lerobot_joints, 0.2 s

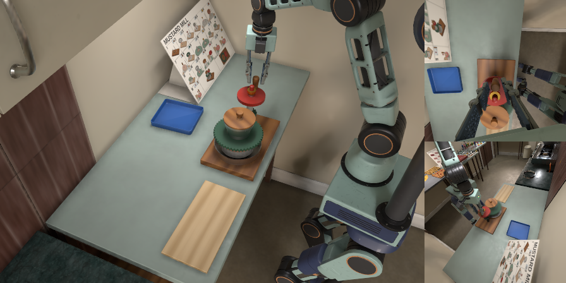R joints -5 21 -29 100 12 61 36, 480 -148 239, 2 1 -100, -90 -43 -2, 34. Torso joints 373. Base. Camera 12 888 1070, 37 -59 -72, -85 -53 0
{"j1.pos": -4.5, "j2.pos": 20.7, "j3.pos": -28.8, "j4.pos": 100.3, "j5.pos": 12.3, "j6.pos": 61.4, "j7.pos": 36.3, "grip.pos": 25, "t1.pos": 373.3, "forward.pos": 0.0, "left.pos": 0.0, "turn_left.pos": 0.0}

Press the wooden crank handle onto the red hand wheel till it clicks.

{"j1.pos": -4.5, "j2.pos": 20.7, "j3.pos": -28.8, "j4.pos": 100.4, "j5.pos": 12.3, "j6.pos": 61.3, "j7.pos": 36.3, "grip.pos": 25, "t1.pos": 373.3, "forward.pos": 0.0, "left.pos": 0.2, "turn_left.pos": 0.0}
